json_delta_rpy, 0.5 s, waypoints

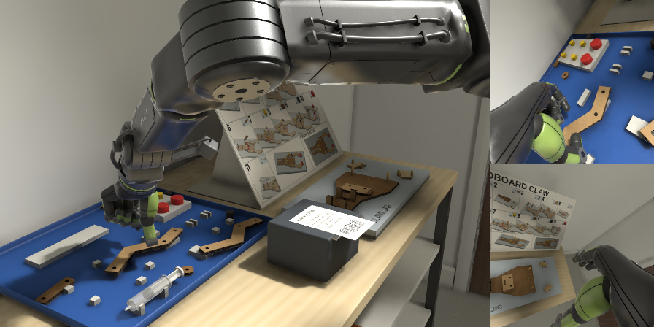R 423 62 361, 0 0 -100, 100 0 0, 96, tips 15 -12 123, 21 106 124, 4 106 125, -13 107 122, -28 104 102. L 362 600 33, 0 -1 -100, -98 -20 0, 23, tips 17 -20 106, 17 -74 107, 6 -44 74, -10 -40 66, -21 -39 59. Base. Camera -465 675 450, 90 -28 -33, -29 -96 0

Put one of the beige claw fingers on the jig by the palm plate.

{"right": {"position": {"x": -0.5, "y": -0.4, "z": 0.3}, "rotation": {"roll": 0.1, "pitch": -0.1, "yaw": 0.0}}, "left": {"position": {"x": -2.3, "y": 0.8, "z": -16.1}, "rotation": {"roll": 0.5, "pitch": -0.1, "yaw": 0.5}, "grip": 0.20, "thumb": {"thumb_x": 0.0, "thumb_y": -3.5, "thumb_z": 0.0}, "index": {"index_x": 0.0, "index_y": 3.6, "index_z": 0.0}, "middle": {"middle_x": 0.0, "middle_y": -0.2, "middle_z": -0.7}, "little": {"little_x": -0.7, "little_y": 0.0, "little_z": -0.6}}, "base": {"forward": 0.0, "left": 0.1, "turn_left": 0.0}}
